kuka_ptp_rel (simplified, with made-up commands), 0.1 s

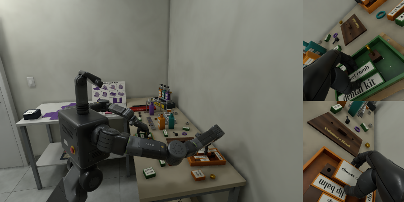R joints 73 49 -49 44 96 -78 -62, 597 -447 48, 0 1 -100, 66 75 1, 53, tips 15 13 124, 24 81 125, 6 81 125, -10 42 56, -22 41 51. L joints 85 25 -89 115 50 -69 58, 430 -36 49, 1 0 -100, -80 60 -1, 24, tips 14 -24 124, 24 -63 125, 6 -62 126, -10 -42 56, -22 -42 51. Torso joints 268. Base. Camera -330 -857 719, 68 66 -32, 69 -72 0

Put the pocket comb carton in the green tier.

R: PTP_REL {A1 0.09, A2 -0.13, A3 -0.02, A4 -0.24, A5 -0.03, A6 -0.01, A7 -0.11}
R: GRIP(39.0)
L: GRIP(9.0)
